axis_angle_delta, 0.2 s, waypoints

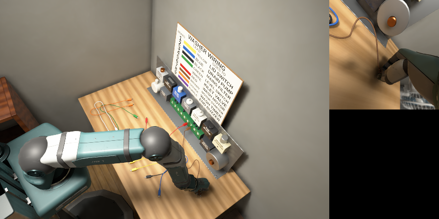R 515 -356 16, -8 -19 -98, 92 -39 0, 1, tips 15 34 124, 16 55 125, 7 44 71. Base. Camera 110 -425 1134, 44 40 -80, 73 -68 7

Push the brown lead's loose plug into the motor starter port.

position: 0.0 0.0 0.0; gripper: 0.0; thumb: 0.2 1.6 -0.5; index: 0.3 -1.4 -0.6; middle: 0.0 0.0 -0.2
base: 0.0 0.0 0.0
